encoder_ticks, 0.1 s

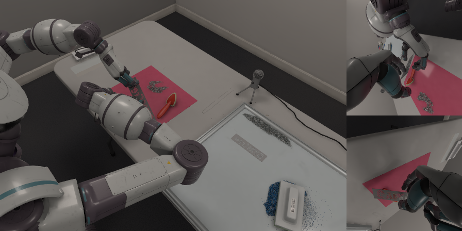R joints 111 16 -85 126 28 -103 -25, 639 100 113, 84 -42 -34, 11 76 -64, 38, tips 21 28 153, 30 86 155, 6 87 154. L joints 108 66 -62 124 96 -60 -62, 669 182 187, 57 -6 -82, 24 97 10, 56, tips 21 -20 153, 30 -96 155, 6 -96 154. Torso joints 273. Camera 250 -605 967, 41 48 -77, 75 -67 -2
3306,2233,1081,3482,2367,880,1758,38,21,28,153,30,86,155,6,87,154,3281,2802,1347,3459,3145,1370,1342,56,21,-20,153,30,-96,155,6,-96,154,273

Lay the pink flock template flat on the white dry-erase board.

3305,2232,1081,3483,2367,881,1758,30,21,32,153,30,80,155,6,82,154,3281,2802,1347,3459,3145,1370,1342,56,21,-20,153,30,-97,155,6,-96,154,273
